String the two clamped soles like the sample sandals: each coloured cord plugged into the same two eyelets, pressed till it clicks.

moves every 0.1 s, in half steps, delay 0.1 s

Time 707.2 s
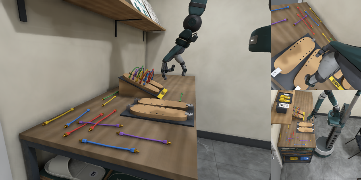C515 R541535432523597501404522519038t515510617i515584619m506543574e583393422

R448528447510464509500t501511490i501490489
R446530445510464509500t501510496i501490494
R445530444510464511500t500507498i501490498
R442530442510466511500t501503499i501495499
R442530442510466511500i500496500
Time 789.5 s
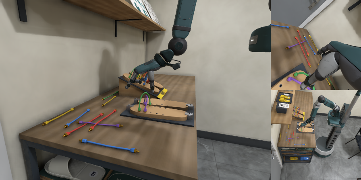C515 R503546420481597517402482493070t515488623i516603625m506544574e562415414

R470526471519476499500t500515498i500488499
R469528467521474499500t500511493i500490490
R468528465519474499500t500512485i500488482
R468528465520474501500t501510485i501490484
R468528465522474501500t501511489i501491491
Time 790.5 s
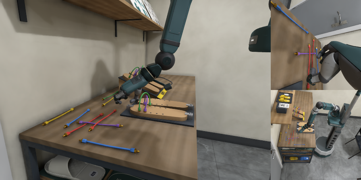C515 R486561405467586539417494445021t516521606i517572608m506544574e553433403

R471540468518478502500t500502500i500498500
R478556476515482501500i500498500m499500500
R486550484509488501500t501506498i501494498m500500497
R495526491t500501500i500498500m500500499
Rt501500500i500501500m500500501
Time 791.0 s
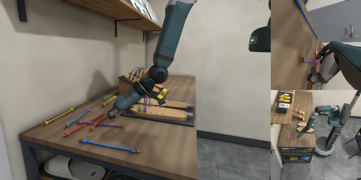C515 R480572399460580545427501432014t517526605i517566607m506544573e551445399

Rm500500502
hold
R500514500
R504538499
R504548500
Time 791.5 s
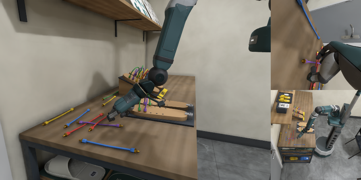C515 R480574399460580545427501432016t517525606i517568607m506544574e550448399

R502538499
R502522499
hold
hold
Rt500504501i500496501
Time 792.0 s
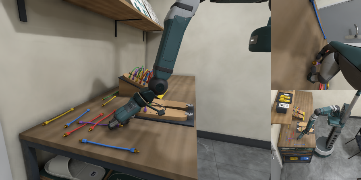C515 R480581398460580544427501432016t517525606i517568607m506544574e550453399

hold
Rt500504500i500496500
Rt500503500i500495500
Ri500495500
R501502502t500502500
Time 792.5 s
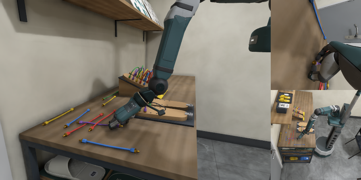C515 R480581398460580544427501432008t517530607i518563608m506544574e550453399

Rt500502500i500495500
Rt500500499i500499500
Rt500500499i500498499m500500499
Rt501503498i501496498m500500497
Rt501504498i501495497
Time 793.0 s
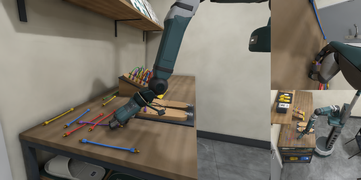C515 R480581398460580544427501432007t517530606i518561608m506544574e550453399

Rm500500497
Rt500504499i501495498m500500497
Rm500500497
Ri501495499m500500497
R501498502t500504499i501494498m500500497
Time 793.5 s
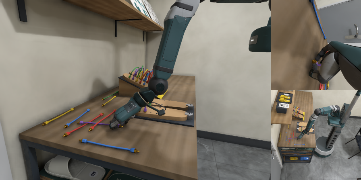C515 R480581398460580544427501432003t518534605i519559607m506544569e550453399

R501484502m500500497
R500462500m500500497
R500432500t500501500i500497499m500500497
R503412501m500501499
R503402501497504499500m500501501
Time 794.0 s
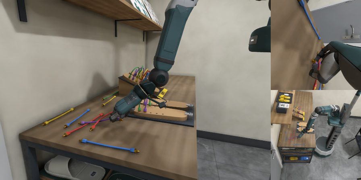C515 R481568398460580544427501432002t518534606i518558608m506544564e551441399

R504400500491508499500
R505402502483516495500t500502499i501496498
R508406504478522493500m500500499
R508418504476524492500t500503499i501495498m500500498
R510428503476526492500
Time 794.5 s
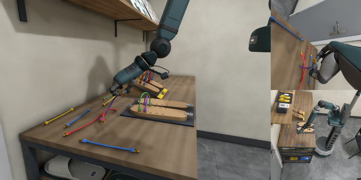C515 R483545398467587538419495442002t518534606i519558608m506545565e558422400

R515434505476526492500
R523438511476526492500t500501499i500497498
R538448522477528489500t500501500i500498499m500500501
R552460532479528489500m500500502
R565474538481528488500i501498498
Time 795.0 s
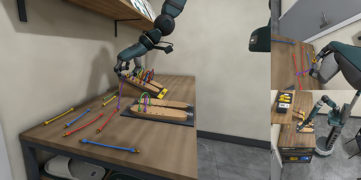C515 R492529401484596522406492468002t518534606i518557608m506545564e570403404

R575484542482530485500t500502499i501497498
R579492545484530485500
R577496546484530487500t500503499i501496498m500500499
R577498546484532487500t500503498i501495497m500500498
R575500547485532488500t500503499i500496498
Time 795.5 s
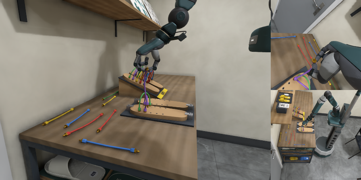C515 R513527412500600508400500496002t518534606i519557608m506545565e579394409

R574500545485532488500t500503498i500495497
R572500544485532488500t500504498m500500499
R569500543488532490500
R569500543488532490500t500504499
R568500541488534490500i501495498
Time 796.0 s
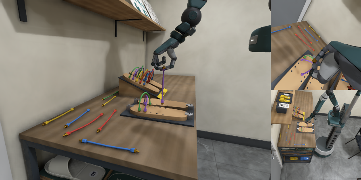C515 R532527422509599494404511525001t518534606i518557608m506545563e587389415

R566500540488534492500t500503499
R563500538489532493500
R558500536489530493500
R551510528490530497500t500502499i501496498
R542522516490530502500i501497498m500500501
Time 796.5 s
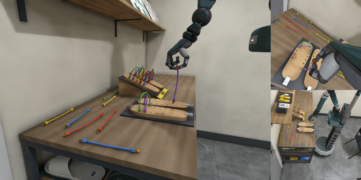C515 R547527429511598481415519549002t518534606i519557608m506545563e592386419

R516538496493520511500m500500502
R487552475498508518500m500500503
R468558461497502520500
R457558454495500521500
R451556450491502521500t500503499i500496498
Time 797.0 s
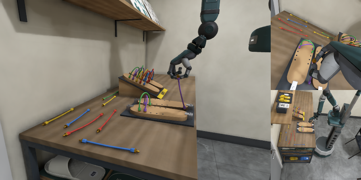C515 R546539424496597475419512558002t518534606i519557608m506545566e580395422

R446556447488504519500m500500499
R446560447487504518500t500504498i501495497m500500498
R450566452489502517500t500505498i501494497
R457570458490502514500m500500498
R462574465490502514500
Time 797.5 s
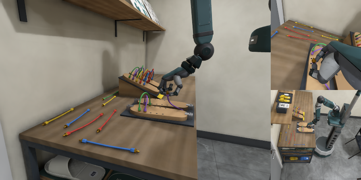C515 R531557410479592465420504559001t518534606i518557608m506545564e559421415

R465576470492500514500
R471576474495500510500
R480566480496498506500
R489552487499498503500t500506498i501494497
R495528493t500505498i501495497
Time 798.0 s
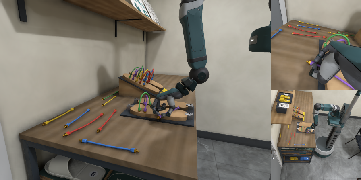C515 R524574404473588461419501559001t517534606i519556608m506545563e551440411

hold
Ri500499500
Rt501502500i500499501
Rt500502502i500499503m500499511
Rt500503502i500499502
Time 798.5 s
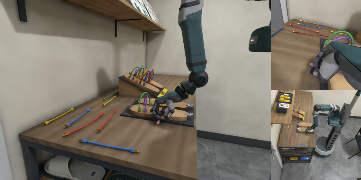C515 R524576403473588461419501558000t518539605i519552606m506544563e551444410

R500500500t500490501i498513501
Rt500488501i498515499m500500502
Rm500500501
Rt499495500
Rt500498499
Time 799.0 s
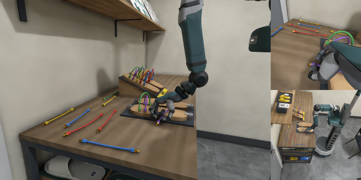C515 R524576403473588461419501558011t517528607i517566607m506543574e551444410

hold
R500492500
R500470500
R500460500
R500474500
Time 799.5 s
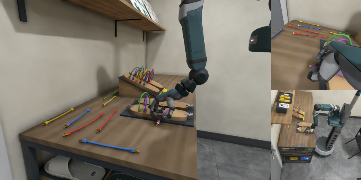C515 R523572403473588461419501558012t517527606i517567607m506543574e551441410

hold
hold
hold
Rt500498503i500503505m500500503
Rt501490512i500513514m499503518
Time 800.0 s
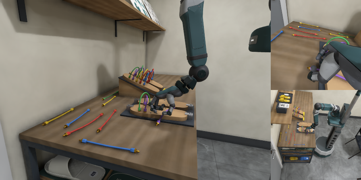C515 R523570403473588461419501558013t517527607i517567608m506543575e552438410

Rt501477518i502527518m498519539
Rt499467514i504531512m499552546
Rt498471505i505524503m501555533
Rt497482499i505511499m502541513
Ri503504499m502521500
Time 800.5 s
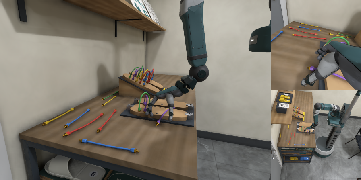C515 R523570403473588461419501558090t517493624i521603625m505593626e552438410

hold
Rm500505499
R502498499501500502500t500503501i500497501m500497500
R505492502503498509500t500515501i500488501m500488500
R511484507510494520500t500515501
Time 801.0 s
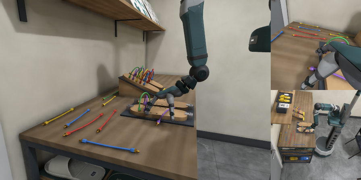C515 R524570403472588461419499558096t515490624i523603625m507604626e552438410

R514480510514492527500t500512500i501490500m500489500
R516478509515492529500t500510500i501491500m500488500
R515480507514494527500t500513500i500490500m500488500
R515480507514494527500t500507500i500490500m500488500
R510486505510496520500t500504500i500491500m500495500
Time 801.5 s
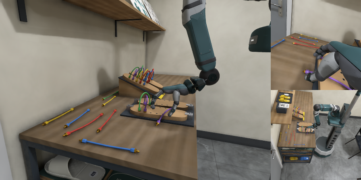C515 R527564406452583471419471550055t515512625i524583626m507582626e550446412

Rt500503500i500496500m500495500
R500498500501500502500i500497500
R500500500t500503500
Rt500503499i500496499m500498499
Rt500501500i500499500m500499500
hold
Ri500501500
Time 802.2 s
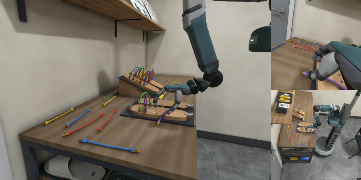C515 R527563406450582472419467549046t515516625i524577625m507577625e550447412

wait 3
R495520498490504491500t500510500i500490500m500490500
R490540497482508481500t500504500i500498500m500498500
R488548496482510481500t500510498i499495499m500495498
R488544496486506486500t500505500i500494500m500494500
R490536495i500495500m500495500
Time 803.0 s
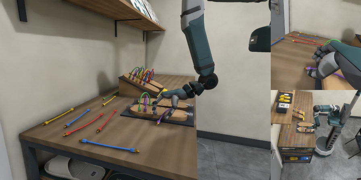C515 R525572405458583465419483557030t515525624i523570625m507570625e550450411

R492528495i500496501m500496501
R494516496t500502500i500499500m500499500
Rt500510498i499494499m500495499
Rt500505499i500497499m500498499
Rt499500500i500499500m500499500
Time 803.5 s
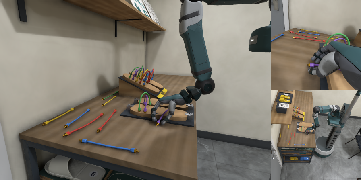C515 R524576404458583464419484557016t515532624i523563625m507564625e550453411

Rt500501501i501497501m500496501
Rm500496501
Rt500504500i500495500m500495500
Rt500505500i500493500m500494500
Rt500505500i500494500m500494500
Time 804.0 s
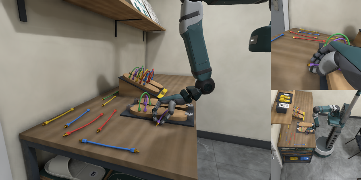C515 R524576404458583464419484557010t515534624i524559626m507559626e550453411

Ri500494500m500494500
Rt500502499i499497499m500498499
Rt500508497i499496498m499496497
Rt501514495i498494497m499494496
Rt501517494i498493497m499492496
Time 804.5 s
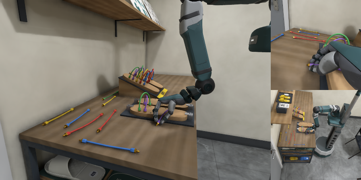C515 R524576404458583464419484557004t515536624i524555625m506556625e550453411

Rt501513496i499494498m500494497
Rt501510497m500495498
hold
hold
hold
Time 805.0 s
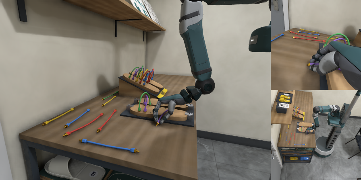C515 R524576404458583464419484557003t516537624i524555625m506556625e550453411

R500472504502500495500
R498442511505498492500
R495422521513494482500t501511497m500494498
R495418532518492474500t501510497
R492414537519490470500t501511496i498494498m500494497
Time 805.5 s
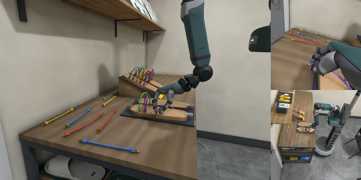C515 R523562409470590470416489553003t516537624i524554625m506556626e554431413

R492416541518488468500t501513496i498493498m499493497
R490420553516490468500t501515495i498492497m499492496
R491428567514494469500
R490450587509502473500t501515495i498491497m500492496
R489474602506508481500
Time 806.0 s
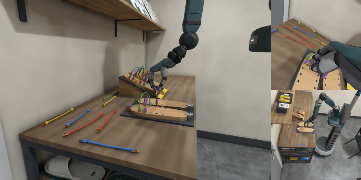C515 R522544422495598480411505546002t515537624i524554625m506555625e568407418

R488492611503514486500
R489500615502516489500
R491504614503514490500
R493508607504512492500
R497526578510500498500
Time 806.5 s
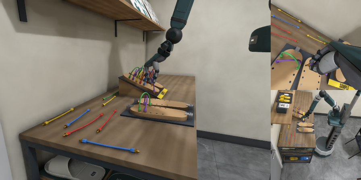C515 R520543451505598482419514557002t515537624i525553626m506555625e573405431

R500548545517486506500
R502556512521478511500
R502554489524474512500
R504542482523472511500t501511496i498494498m500493497
R502528482524472506500
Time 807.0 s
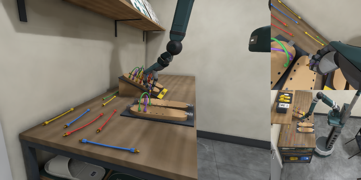C515 R519555457500600499411501545002t515537624i525553626m506555625e568416438

R501520485524472506500
R498516484525472505500m499493497
R498516484525472504500
R499516485525472504500
R501516485527472503500
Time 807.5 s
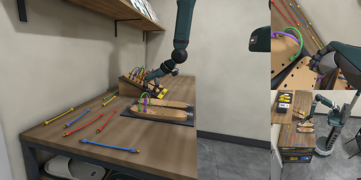C515 R519560454493597523402489516002t515537624i525553626m506555626e563424436

R499516485525474504500
R493520488522478502500
R486522490518482502500
R489522493511488502500
R497520497
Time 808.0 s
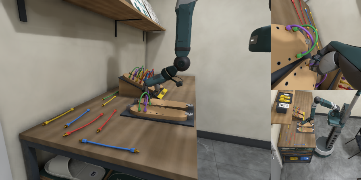C515 R517566452485591538401486495002t515537624i525553626m506555626e559432435

R497512499
hold
R502504499499500498500t501514496
Rt502515495i498493497m499492496
Rt502517495i497492497m499491496
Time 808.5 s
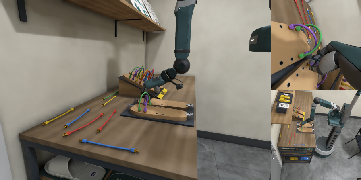C515 R516566452484591539401485494002t515537624i525553626m506555626e559433434

hold
Rt502516494
Rt502516494
hold
R501502502
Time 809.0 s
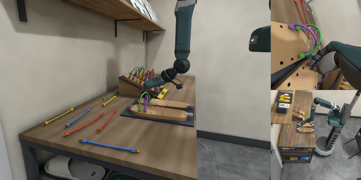C515 R517566452484591539401486494001t515538624i524553626m506555626e559433434

R501496502
R498492501
R490494502t502512496i499493497m500492496
R487500500500498500500
R491508499
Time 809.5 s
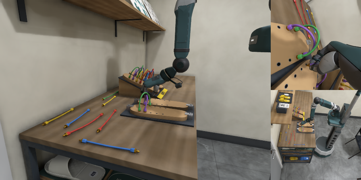C515 R515565452485591539401486494001t515537624i524553626m506555626e559432434

R497510499t501512496i498494498m500493497
R500506500
Rt501513496m500492497
Rt501514495i498492497m500491496
Rt502516495i497492497
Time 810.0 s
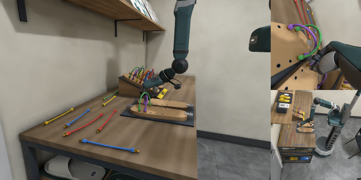C515 R514567452484591539401486494002t515537624i525553626m507555626e558433434

R503504501503498503500t502522492i497489496m499488494
R506510498510496509500t503525490i496488495m498486493
R507516495511494513500t503526489i496487494
R506520493507496508500
R501518497
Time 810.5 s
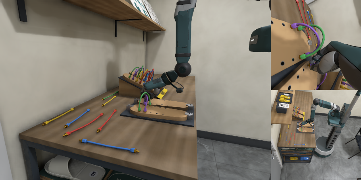C515 R515568451477587543403480490000t514538624i524552625m505555626e557437434

R500518500
R499520503
R503520503
R505522502
R504522500
